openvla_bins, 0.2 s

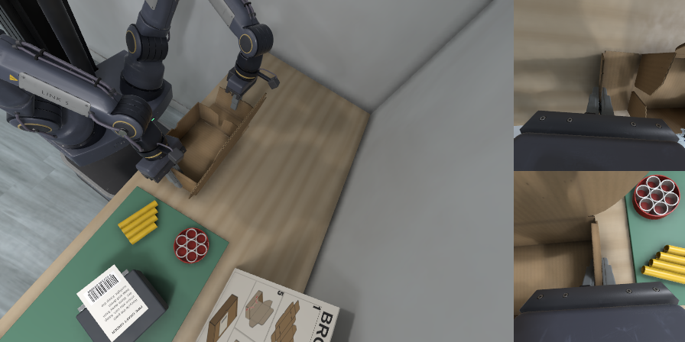R -212 28 663, 20 62 76, -48 74 -47, 9. L -71 -217 791, -31 50 81, -45 67 -59, 2. Base. Camera 1461, 24 -41 -88

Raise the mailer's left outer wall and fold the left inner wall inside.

128 128 128 128 128 128 14 128 128 128 128 128 128 0 128 128 128
